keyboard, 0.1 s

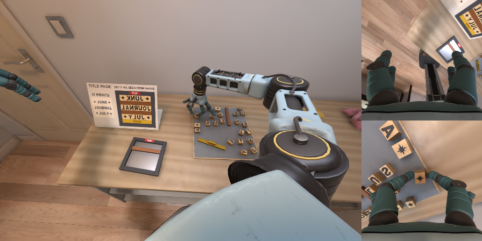R 91 539 515, -1 100 -1, -85 0 53, 26, tips 19 -21 131, 19 21 131, -19 94 114, -19 -94 114. L -437 219 235, 0 100 0, 81 0 59, 112, tips 19 66 131, 19 -66 131, -19 -66 131, -19 66 131. Base. Head -36 50. Camera 600, 0 77 64, 100 0 0

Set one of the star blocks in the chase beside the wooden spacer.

R> d3 w3 q1
